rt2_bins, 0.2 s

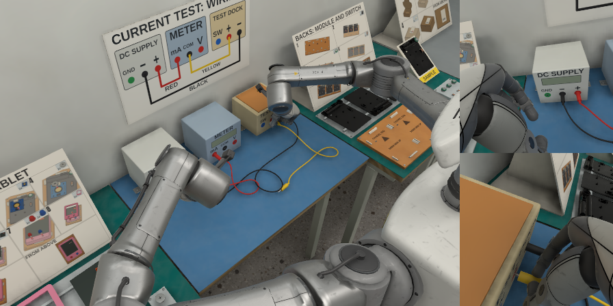R 700 -220 38, 32 12 -94, -3 -99 -13, 0, tips 18 40 122, 20 61 122, 7 49 66, -11 48 59. L 527 261 203, 14 -35 -93, -93 -36 0, 11, tips 17 -32 123, 18 -70 124, 7 -47 80, -11 -43 71. Base. Camera -11 566 951, 55 -44 -71, -64 -77 -3

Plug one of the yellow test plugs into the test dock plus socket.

0 132 128 128 128 128 128 254 129 132 126 129 124 125 128 128 129 128 127 129 128 128 128 128 128 128 229 128 128 128 128 128 128 128 128 128 128 128 128 128 128 128
